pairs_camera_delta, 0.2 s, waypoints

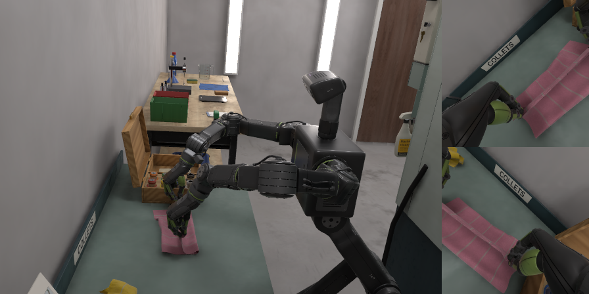R -168 196 1515, 9 95 30, -95 17 -24, 0, tips 15 40 125, 23 47 124, 7 50 125, -10 43 56, -22 42 51. L -125 272 1289, 7 94 34, 100 -7 0, 0, tips 14 -41 126, 23 -44 124, 7 -53 128, -11 -43 56, -22 -41 51. Base. Camera 792, 7 -94 -35

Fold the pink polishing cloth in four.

R: position x=+16 y=-9 z=-3 rotation rx=-1.2 ry=-0.4 rz=+2.2 thumb thumb_x=+4 thumb_y=+33 thumb_z=-17 index index_x=-4 index_y=-12 index_z=-7 middle middle_x=-2 middle_y=-16 middle_z=-9 ring ring_x=+0 ring_y=+0 ring_z=+0 little little_x=+1 little_y=-1 little_z=+0 | L: position x=+18 y=-13 z=-3 rotation rx=+0.0 ry=-0.8 rz=+2.0 thumb thumb_x=+5 thumb_y=-40 thumb_z=-19 index index_x=-5 index_y=+12 index_z=-6 middle middle_x=-4 middle_y=+21 middle_z=-12 ring ring_x=+0 ring_y=+0 ring_z=+0 little little_x=+0 little_y=+0 little_z=+0 | base forward=+0 left=+0 turn_left=+0.0
